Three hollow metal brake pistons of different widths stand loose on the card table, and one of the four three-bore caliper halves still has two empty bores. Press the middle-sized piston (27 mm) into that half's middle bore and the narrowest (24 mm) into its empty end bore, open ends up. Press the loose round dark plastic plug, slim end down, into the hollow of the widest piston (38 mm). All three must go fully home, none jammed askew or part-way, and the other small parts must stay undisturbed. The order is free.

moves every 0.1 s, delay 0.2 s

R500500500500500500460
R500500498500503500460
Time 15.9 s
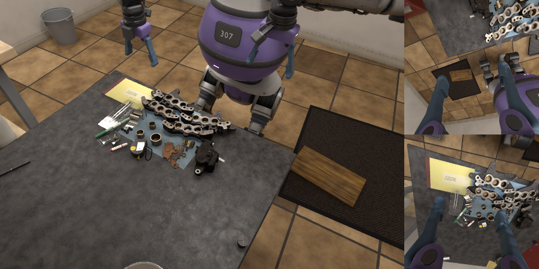C550 R452633447500600500584500446100e415587518 L548611405500600500416500554100e628567410

R500501495500508500460
R499502492500513500460
R499503491500516500469
R499503490500518500500
R499503489500518500500
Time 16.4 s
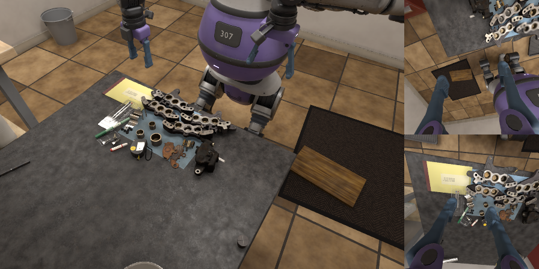C550 R451633444500600500575500434055e416587516 L548611405500600500416500555100e628567410

R499503489500518500500
R499502489500518500500
R500502489500518500500
R500503490500518500500
R499503490499518500500
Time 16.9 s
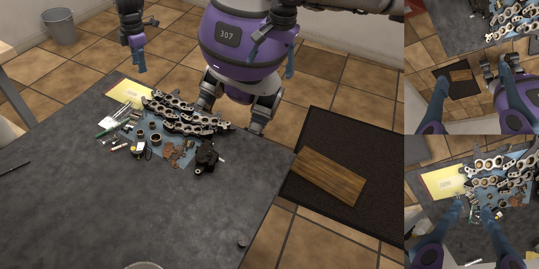C550 R451635438500600500548500412037e418588512 L548611405500600500416500555100e628567410

R499502489499518500500
R499502489500518500500
R499503489500518501500
R499503490500518501500
R499502490500518500500
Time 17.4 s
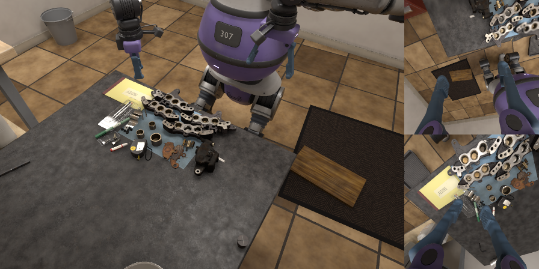C550 R451636432500600500514500401037e421588507 L548611405500600500416500555100e628567410

R499502489500518500500
R500503489499518500500
R500503489499518500500
R499502490500518500500
R499502489500518500500
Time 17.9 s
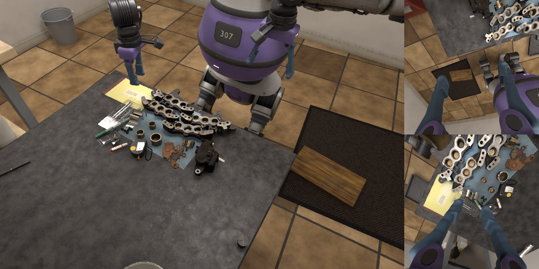C550 R450638427500600500479500402037e424589503 L549611405500600500416500555100e628567410

R499502489500518500500
R499503489500517500500
R499503490500517500500
R500503490499518500500
R499502489499518500500
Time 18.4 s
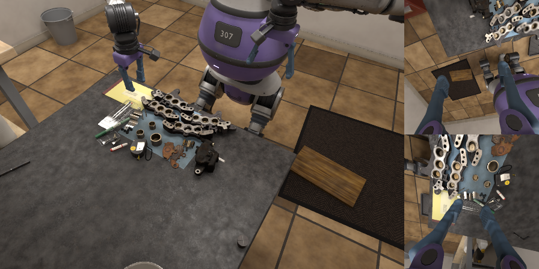C550 R450639421500600501447501415037e428589498 L548611405500600500416500555100e628567410

R499502489500518500500
R499503489500518501500
R499503490500518501500
R499503490500518500500
R499503489500518500500
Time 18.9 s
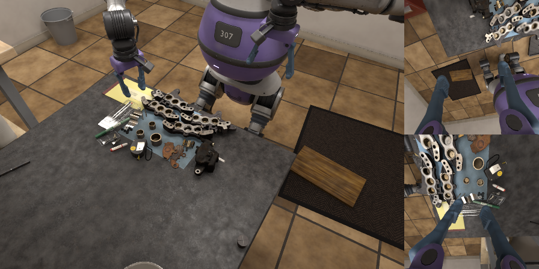C550 R449641415500600500421500439037e433590493 L548611405500600500416500555100e628567410

R499502489500518500500
R500502490499518500500
R500503490499518500500
R499503489500518500500
R499502489500518500500
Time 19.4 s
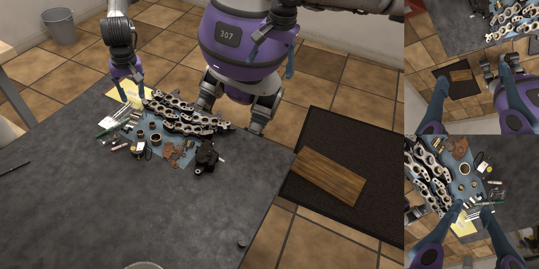C550 R449642409500600500405500470037e438590489 L548611405500600500416500555100e628567410

R499502490500516501500
R499502492500513501500
R500501495500508500500
R500500498499503500500
R500500499
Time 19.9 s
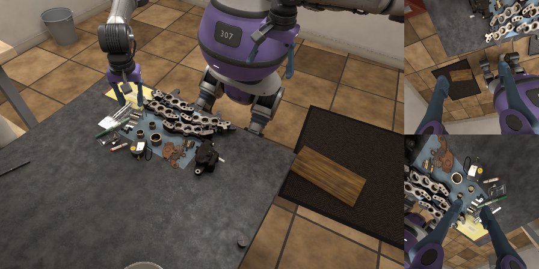C550 R448643404500600501400500500037e446590484 L548611405500600500416500555100e628567410

R500500500500500500500
hold
hold
R500502500 L500502500
R500508500e500506500 L500508500e500508500
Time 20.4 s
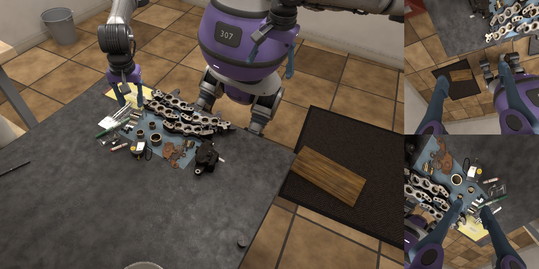C550 R448643403500600500400500501037e446591483 L549611405500600500416500555100e628567410

R500516500e500515500 L500515500e500516500
R500521500e500521500 L500521500e500521500
R500525500e500523500 L500526500e500522500
R500525500e500523500 L500525500e500523500
R500523500e500522500 L500522500e500522500
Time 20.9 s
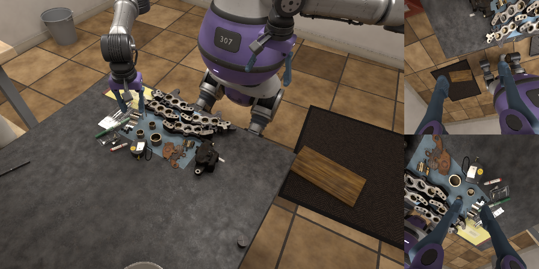C550 R448651403500600500400500501037e446596483 L548619405500600500416500554100e628573410

R500521500e500521500 L500521500e500521500
R500520500e500520500 L500520500e500521500
R500520500e500521500 L500520500e500521500
R500520500e500521500 L500521500e500521500
R500518500e500519500 L500518500e500519500
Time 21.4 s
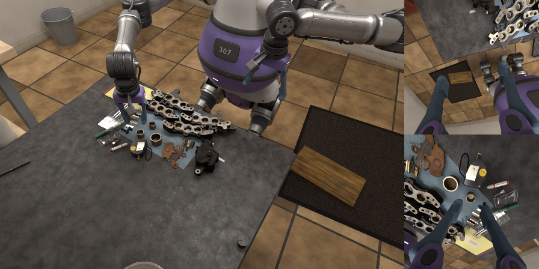C550 R448664403500600500400500501037e446609483 L549631405500600500416500554100e628585410

R500513500e500516500 L500513500e499516501
Le499508501
R500501500
L500500500
hold
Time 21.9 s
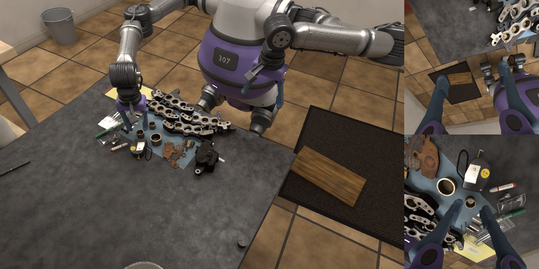C550 R448671403500600500400500501037e446618483 L548638404500600500416500555100e628594410

hold
R500506502
R501512504
R501518504
R500520503
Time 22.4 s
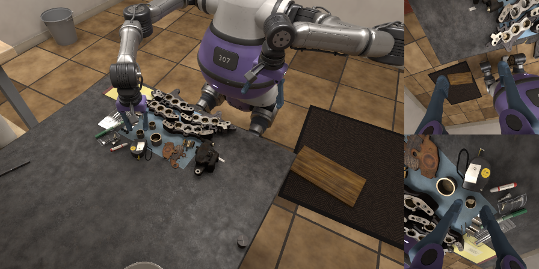C550 R449672404500600500400500501037e446618484 L549638405500600500416500555100e628594410

R500518502
R500515501
R500508500
hold
hold
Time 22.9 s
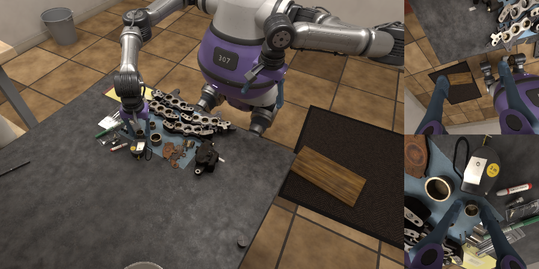C550 R449682405500600500400500501037e444623485 L549638405500600500416500555100e628594410

R500500500500500500480
hold
hold
hold
hold
hold
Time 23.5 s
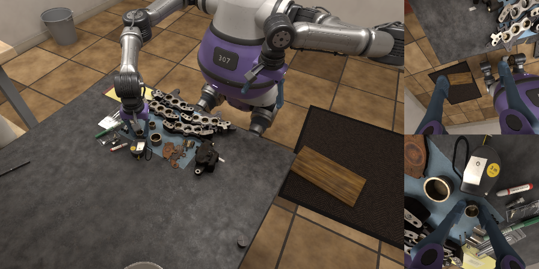C550 R449682405500600500400500501025e444623485 L549638405500600500416500555100e628594410

R500496500500500500490
R500490500
R500479500
R501468500
R505466500500499499500
R513475501500496498500
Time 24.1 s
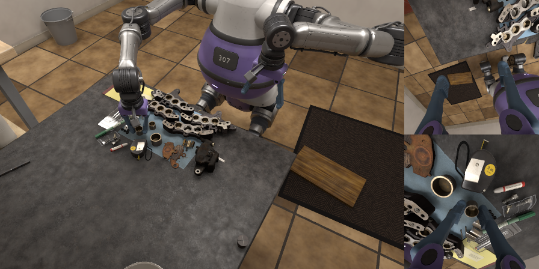C550 R449675405500600500400500501025e443621485 L548638404500600500416500555100e628594410

R525486503501492497500
R539495505501488496500
R548501507501485494500
R552503507501484493500
R551502506501485493500
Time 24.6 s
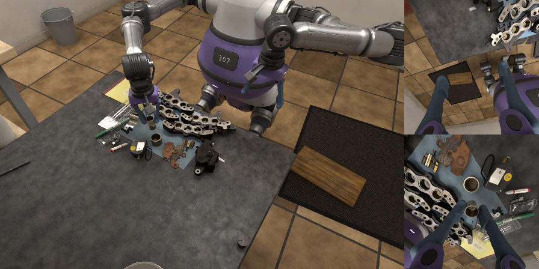C550 R463666407505600501401505486025e444616485 L549638405500600500416500555100e628594410

R547502506502486494500
R537502506502488495500
R525501504501492497500
R513500502501496498500
R505500500
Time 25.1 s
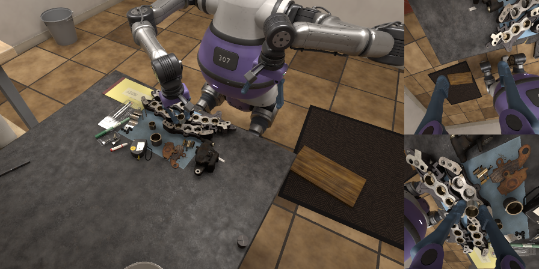C550 R487667410515599506409516462025e449619481 L549638404500600500416500555100e628594410

hold
hold
hold
R501505498
R503509496
R504512496
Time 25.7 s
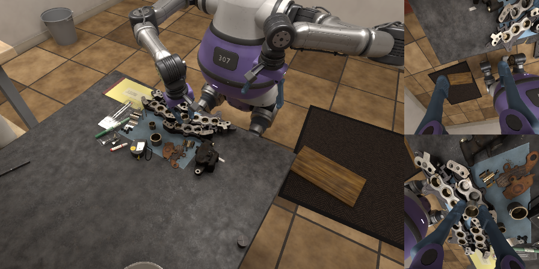C550 R489667410516598507410518460025e451619481 L549638405500600500416500555100e628594410

R502513497
R501511498499500500500
R500507499
R500505500
R500503500
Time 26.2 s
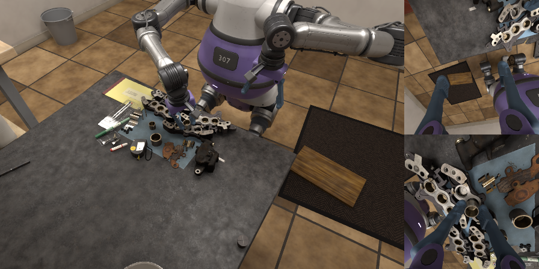C550 R490673409516598507410517460025e453622480 L549638404500600500416500555100e628594410

R499501500
R498501499
R498501499
hold
R499502500
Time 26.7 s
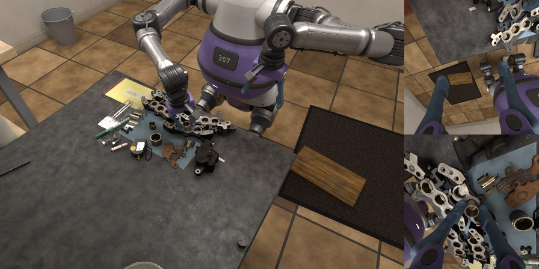C550 R490674408516598507410517460025e453623480 L549638405500600500416500555100e628594410

R499503500500500501500
R499503500499500503500
R500503500498500505500
R500503500497500507500
R500502500496500508500
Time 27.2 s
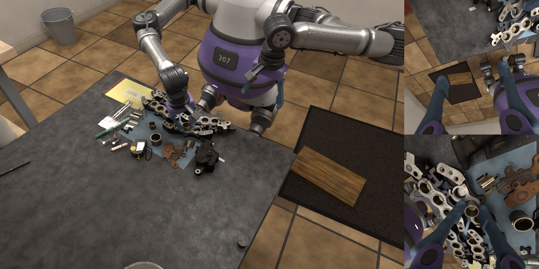C550 R490675408514599506410515459025e453623480 L549638405500600500416500555100e628594410

R501502501497500507500
R501501501498500506500
R501501500
R500501500499500501500
hold
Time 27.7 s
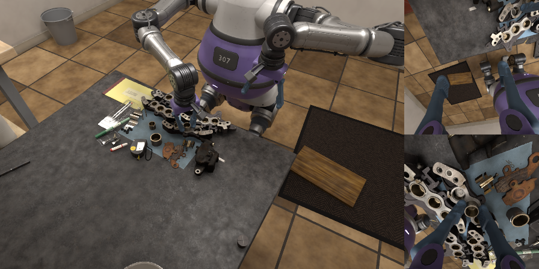C550 R490676409501600501409501459025e453621480 L549638405500600500416500555100e628594410

hold
hold
R500500500501500500510
R500500500500500500509
hold
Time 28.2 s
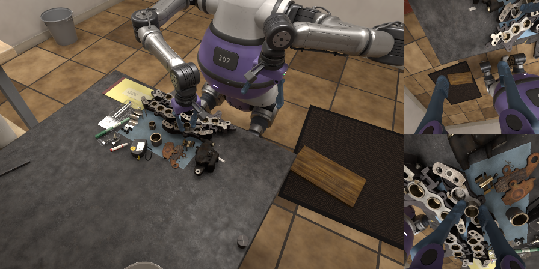C550 R490676409500600500409500459025e453621480 L549638405500600500416500555100e628594410

R500500500500500500500
hold
R501496500
R500492500
R500490500
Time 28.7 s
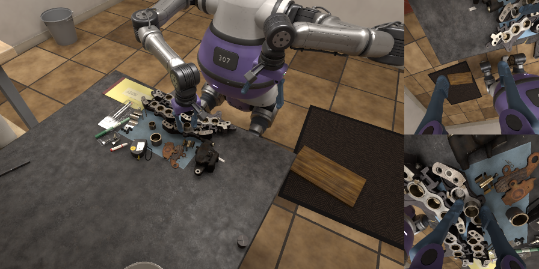C550 R490676409500600500409500459034e453621480 L549638404500600500416500555100e628594410

R500491500
R500494500
hold
hold
R500500500500500500466
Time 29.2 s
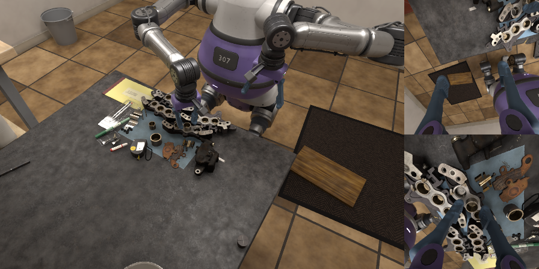C550 R490672409500600500409500459034e453618480 L549638405500600500416500555100e628594410

hold
hold
hold
hold
hold
R500501500
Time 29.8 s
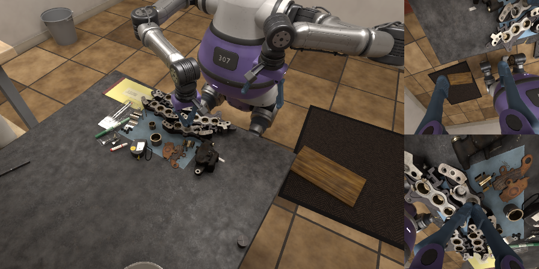C550 R490672409500600500409500459000e453618480 L549638405500600500416500555100e628594410

R500504500
R500508500
R500511500
R500512500
R500513500
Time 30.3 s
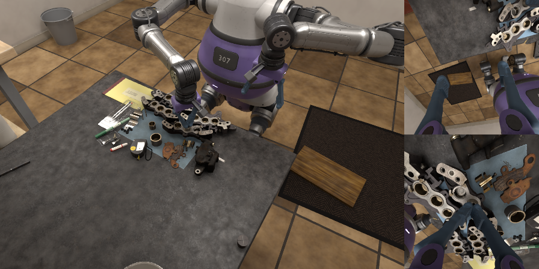C550 R490674409500600500409500459000e453619480 L549638405500600500416500555100e628594410

R499514500
R500513500
R499516500
R499517500
hold
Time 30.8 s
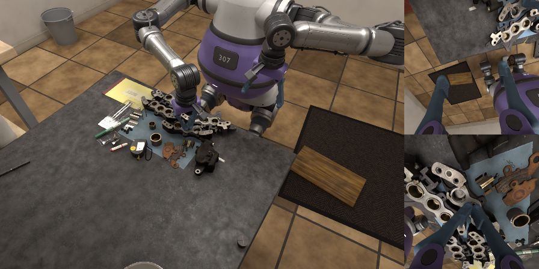C550 R490677409500600499409500459000e453621480 L549638405500600500416500555100e628594410

hold
R499511500
R499503500
R499489500
R499474500
R495469501500501500500
R488475503500503500534
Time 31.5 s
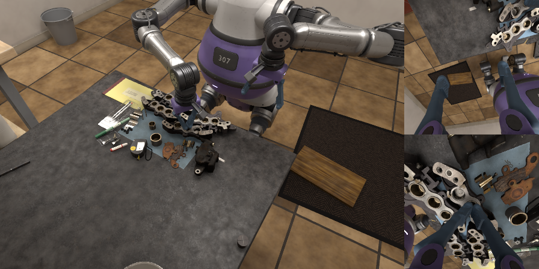C550 R490674409500600500409500459000e453620480 L548638404500600500416500554100e628594410

R476486505500507500500
R465495507500510500500
R458502509501511500500
R455506509501511500500
R458510508500510500500
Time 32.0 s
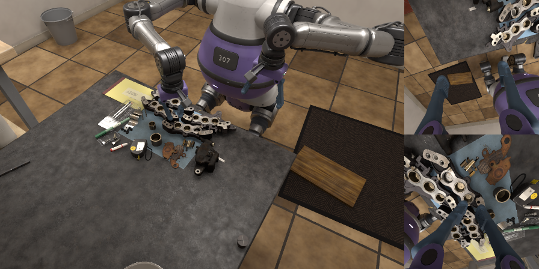C550 R478664411500600500405500470031e446615483 L549638405500600500416500555100e628594410

R464513507500507500500
R475512506500504500500
R486508503
R495504501
hold
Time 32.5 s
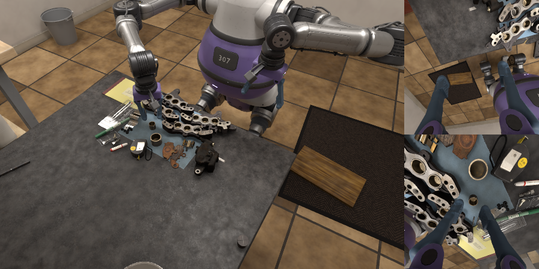C550 R459670415500600500401500484034e435617491 L548638405500600500416500555100e628594410

hold
R500500500
hold
R500503500500496500500
R500505500500492500500
R500508500500488500500
R500510500500486500500
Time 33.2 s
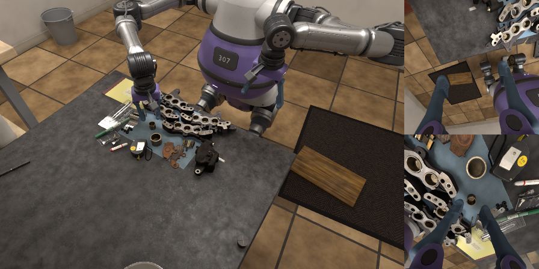C550 R458671415500600500402500481034e434618492 L549638405500600500416500555100e628594410

R500514500500490500500
R500517499500495500500
R500516500500498500500
R500512500
R500506500
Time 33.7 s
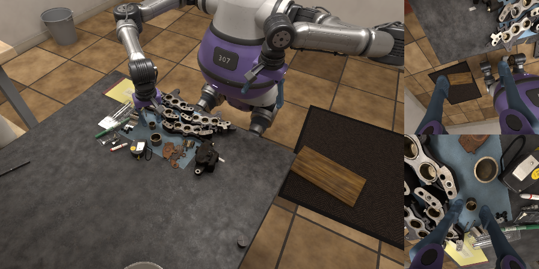C550 R458678415500600500407500463034e435621492 L549638405500600500416500555100e628594410

hold
R500501500
R500501500500500500480
R500500500
hold
